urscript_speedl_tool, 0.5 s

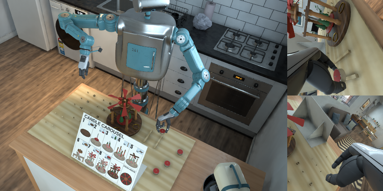R -293 1063 1220, 0 100 1, -24 1 -97, 10, tips 15 29 125, 15 65 125, 7 44 74. L 221 1292 984, -1 86 -50, 100 0 -2, 21, tips 15 -21 125, 15 -69 125, 7 -45 63. Base. Camera 2264, 5 70 71, 100 -8 0

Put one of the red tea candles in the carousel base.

speedl(in_tool([0.000, 0.000, 0.000, 0.00, 0.00, 0.00]), a=5) # right
rq_move(228) # right
set_thumb([0.000, 0.000, 0.000]) # right
set_index([0.000, 0.000, 0.000]) # right
set_middle([0.000, 0.000, 0.000]) # right
speedl(in_tool([0.163, -0.155, -0.105, 0.16, 0.00, 0.29]), a=5) # left
rq_move(240) # left
set_thumb([0.000, 0.000, 0.000]) # left
set_index([0.000, 0.000, 0.000]) # left
set_middle([0.000, 0.000, 0.000]) # left
set_base([0.000, 0.000, 0.000])
